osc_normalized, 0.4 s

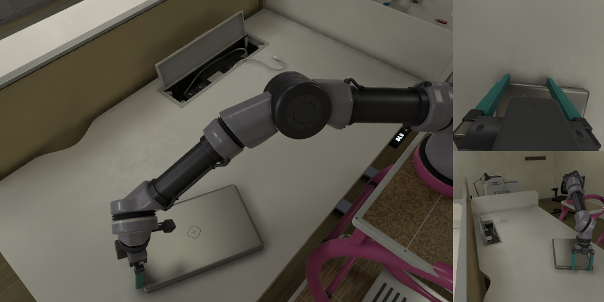R 674 588 23, 9 19 -98, 90 -43 0, 80. Camera 267 671 922, 43 -45 -79, -74 -68 -2

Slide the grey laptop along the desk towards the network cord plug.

[-0.229, -0.174, -0.004, -0.025, 0.006, 0.173, -1.00]
